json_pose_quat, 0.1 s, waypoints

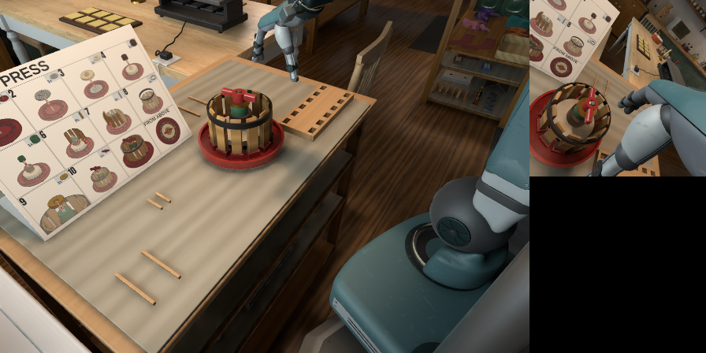R 502 65 247, 0 0 -100, 99 12 0, 96, tips 15 -12 123, 21 106 124, 4 106 125. Base. Camera -62 453 572, 61 -40 -68, -54 -84 0
{"arm": {"position": [0.502, 0.065, 0.247], "rotation": [0.002, 0.664, 0.748, -0.001], "gripper": 0.096, "thumb": [0.015, -0.012, 0.123], "index": [0.021, 0.106, 0.124], "middle": [0.004, 0.106, 0.125]}, "base": [0.000, 0.000, 0.000]}

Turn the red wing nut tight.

{"done": true}
